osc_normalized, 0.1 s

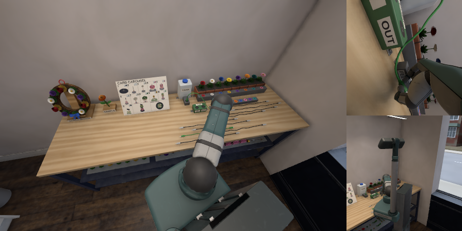R 474 -605 21, -9 -59 -80, 92 -35 16, 3, tips 21 30 109, 19 53 108, 7 44 66. Base. Head -30 52. Camera 1 138 900, 54 -31 -78, -50 -87 0

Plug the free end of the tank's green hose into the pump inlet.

[-0.002, 0.000, 0.006, 0.000, 0.000, 0.000, 1.00, 0.000, 0.000, 0.000, 0.000, 0.000, 0.000, 0.000, 0.000, 0.000, -0.001, 0.000, 0.001, 0.000, 0.000]
